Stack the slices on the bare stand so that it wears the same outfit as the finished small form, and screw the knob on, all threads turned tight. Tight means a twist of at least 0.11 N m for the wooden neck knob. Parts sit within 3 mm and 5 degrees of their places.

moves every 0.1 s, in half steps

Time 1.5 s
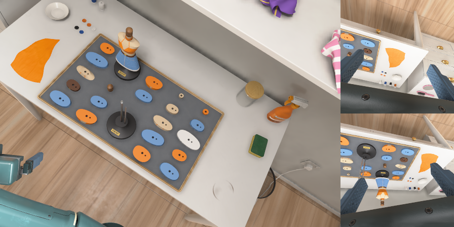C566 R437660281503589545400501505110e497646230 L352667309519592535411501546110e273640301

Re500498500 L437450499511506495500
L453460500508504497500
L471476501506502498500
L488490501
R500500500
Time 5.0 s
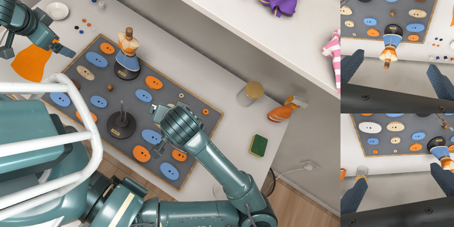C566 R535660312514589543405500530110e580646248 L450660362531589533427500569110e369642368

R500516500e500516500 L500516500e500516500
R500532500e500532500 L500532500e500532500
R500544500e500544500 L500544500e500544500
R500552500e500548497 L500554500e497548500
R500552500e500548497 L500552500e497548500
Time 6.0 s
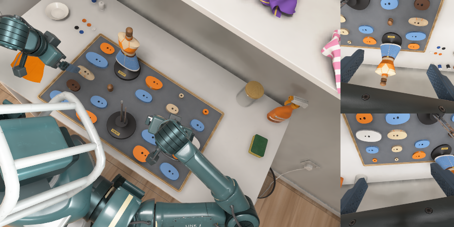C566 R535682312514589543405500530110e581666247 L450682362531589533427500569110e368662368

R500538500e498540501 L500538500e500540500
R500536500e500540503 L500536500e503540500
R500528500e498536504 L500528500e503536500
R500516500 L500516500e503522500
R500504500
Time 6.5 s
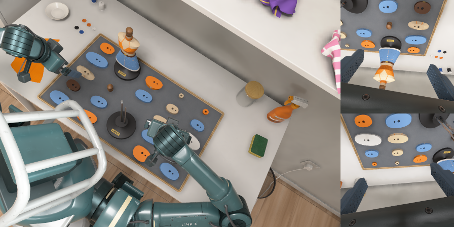C566 R535689312514589543405500530110e580676248 L450689362531589533428500569110e369671368

L500500500
hold
hold
R498500501494510502500e496484508 L505496516507500492500
R496498501488520504500e492468513 L508492534515500484500
R494496502485528506500e489458513 L510490547523500478500
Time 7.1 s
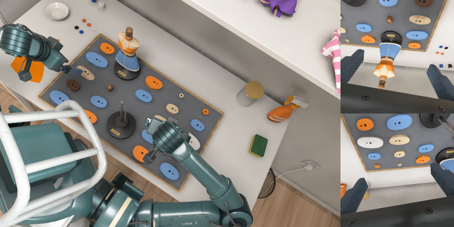C566 R535689312515591538407500537110e579672249 L451688366536585538427500569110e366673367

R493496500484530509500e485454511 L513488552527500476500
R493496500483532510500e482450509 L515486554527500476500
R493496500483532510500e480454507 L515486554527500476500
R491496501485532511500e482462509 L512484553528500474500
R491496501487532512500e483466507 L512484553528500474500
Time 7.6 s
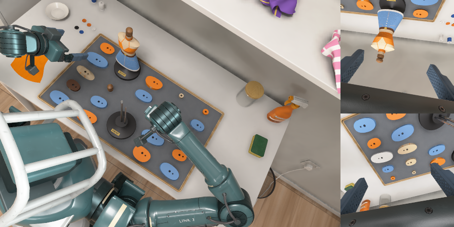C566 R533688312516597519422500562110e575660252 L455684380553563556428500569110e358680363

R491494501485532513500e487474509 L512484553525500474500
R491494501486532515500e489482513 L512484551525500474500
R490496503488532514500 L512482551528500474500
R490496503489532515500 L511482552528500474500
R490494503489532515500 L509482553525500474500
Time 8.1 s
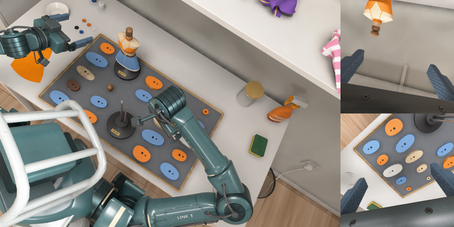C566 R530687313506600504444500583110e572656255 L458680394565534568428500569110e351687358

R490494503490532517500 L509482550527500476500
R488494504491532519500 L509482546527500476500
R489494505493532518500 L508484541523500478500
R489494505493532518500 L505488534519500481500
R488494507494532519500 L505492524513500488500
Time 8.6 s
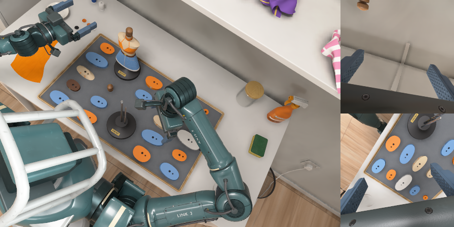C566 R527685314490599497472500596110e572656256 L460675406569504572428501569110e350690357

R488494507497532520500 L501496512508500494500
R488494507497532520500e502500486 L501498504
R488494507497532520500
R489492508499532518500
R490492510501532519500
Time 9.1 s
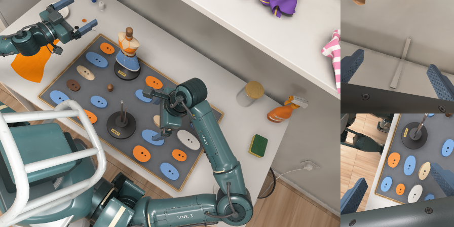C566 R524683316471596500501500600110e573657254 L461675408569500572428500569110e350691357

R490492510501532519500
R489492508504532519500
R490492510504534519500
R490492510506534518500
R489492513506532518500
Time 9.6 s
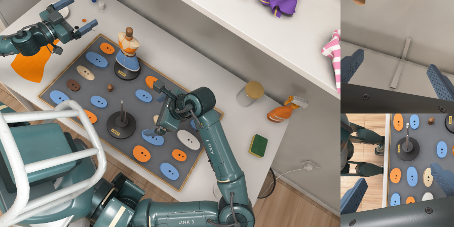C566 R521681319457589514532500595110e575660248 L461675407569500572428500569110e350691357

R489492513507532517500
R491492511509532518500
R491490511510532517500
R494490512512532516500
R492492513511532515500
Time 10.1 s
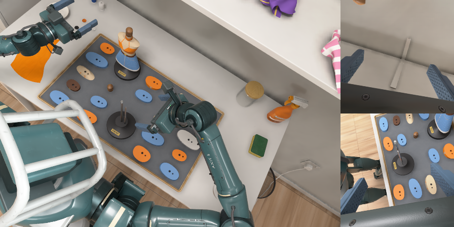C566 R519679322451579536558500581110e577664240 L461675407569500572428500569110e350691357

R494492512511532515500
R495492514513532515500
R495490514515532514500
R495490511514530512500
R495492511513528511500
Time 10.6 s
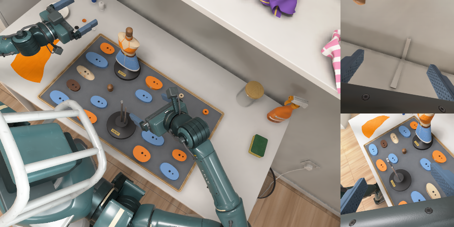C566 R517676325455567559579500561110e577667233 L461675407569500572428500569110e350691357

R497494510510524507500
R499496508508518504500
R501498504507510502500
hold
R500500500500500500500
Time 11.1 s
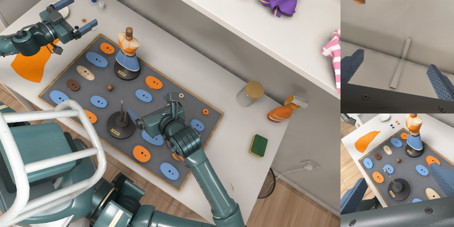C566 R517675327461561569587500549110e577668230 L461675407569500572428500569110e350691357

hold
hold
L503494498503502500500
L510480490513506501500
L522462479525512504500
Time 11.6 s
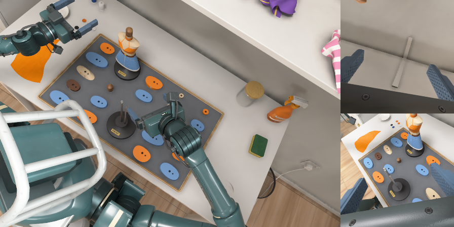C566 R517675327461561569587500549110e577668230 L462673407571497571429497571110e350691357

L531444465540518508500e506490505
L538428450555524511500e508484504
L545420433568528515500e508482507
L549420412580532518500e511480509
L548426393591534520500e511480509
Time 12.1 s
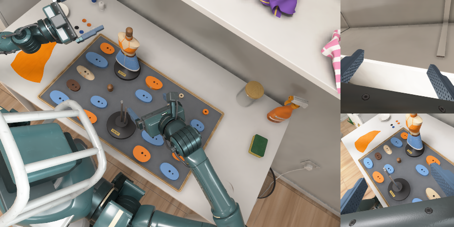C566 R517675327461561569587500549110e577668230 L472655391586475545449450570110e352687359

L543440376601532523500e510474507
L538462368611532526500
L530488369617530528500
L523516379620528531500
L514540393621526533500
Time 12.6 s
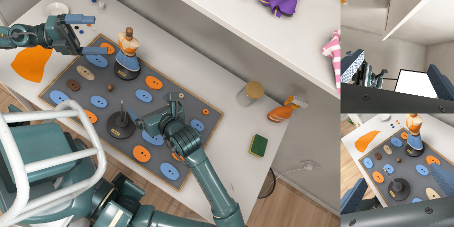C566 R517675327461561569587500549110e577668230 L481648358598481491481402496110e355679360

L504560418619526534500
L494572448613522536500e508464494
L485574476606518536500e505460489
L477570499596516536500e503464488
L473562517585512535500e503468488
